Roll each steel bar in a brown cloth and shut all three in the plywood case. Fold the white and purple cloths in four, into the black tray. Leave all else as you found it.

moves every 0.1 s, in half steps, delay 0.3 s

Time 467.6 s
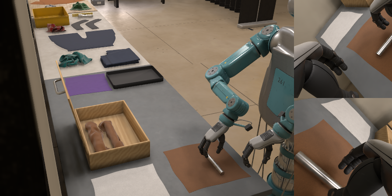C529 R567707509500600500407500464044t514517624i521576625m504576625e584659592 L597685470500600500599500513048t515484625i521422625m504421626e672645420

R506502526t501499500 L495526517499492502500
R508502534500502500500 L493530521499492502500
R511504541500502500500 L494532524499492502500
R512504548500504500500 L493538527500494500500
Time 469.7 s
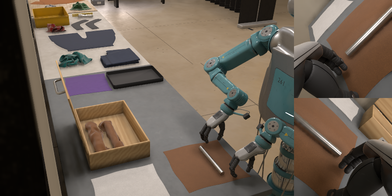C529 R573713540498600499405498470047t515516624i521578625m504578625e587661621 L592713487499600499596502529048t515484625i521422625m504421626e664667438

R500508500 L500508500
Lt501500500
hold
hold
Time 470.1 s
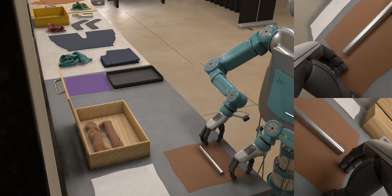C529 R574715540498600499405498469047t515516624i521578625m504578625e588661621 L592715488498600499596502529048t514485625i521422625m504421626e664667439

Rt500502500i500499500m501499500 Lt501497500i500501500m500501500
Rt500506500i500496500m501498500 Lt501493499i500504500m500503499
Rt501510499i500494499m500497499 Lt501489499i500506500m500504499
Rt501510499i500494499m500497499 Li500506499m500504499
Rt500498500i500501500m500499500 L498506499t501490499i500506499m500504500
